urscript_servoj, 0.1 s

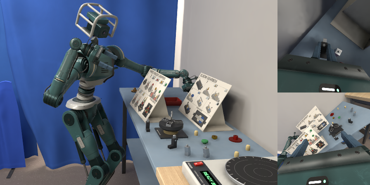R joints 2 60 63 138 -80 92 36, 323 -342 378, 82 37 -43, 22 -91 -36, 110. L joints 54 45 -42 60 -103 63 -33, 646 375 50, 49 -31 -82, -54 -84 0, 19. Torso joints 407. Base. Camera 981 -1697 580, -34 91 -23, 93 36 3
servoj([0.0316, 1.0507, 1.1036, 2.4155, -1.3944, 1.6058, 0.6244]) # right
rq_move(0) # right
servoj([0.9428, 0.7835, -0.7361, 1.0439, -1.8036, 1.1074, -0.5738]) # left
rq_move(211) # left
set_torso([0.407])
set_base([0.000, 0.000, 0.0000])

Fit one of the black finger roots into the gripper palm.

servoj([1.0223, 0.8238, -0.7359, 1.1210, -1.8065, 1.2060, -0.4890]) # left
rq_move(255) # left
set_base([0.000, 0.000, -0.0003])
